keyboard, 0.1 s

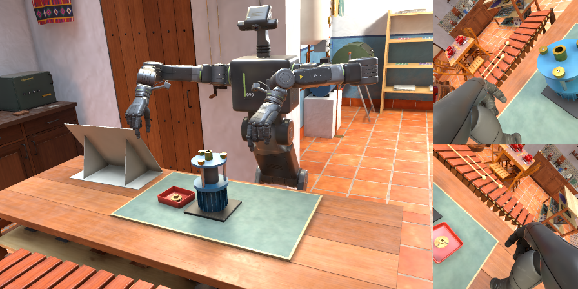R -323 403 1350, 0 100 0, -33 0 -94, 40, tips 15 9 125, 15 84 126, 6 43 74, -10 40 66, -22 39 59. L 113 403 1115, -1 100 -1, 73 1 69, 39, tips 15 -10 124, 15 -84 126, 6 -44 74, -10 -41 66, -21 -39 60. Base. Camera 1519, -2 33 94, 100 7 0

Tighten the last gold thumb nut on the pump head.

R> x1 L> d20 f1 s10 q2
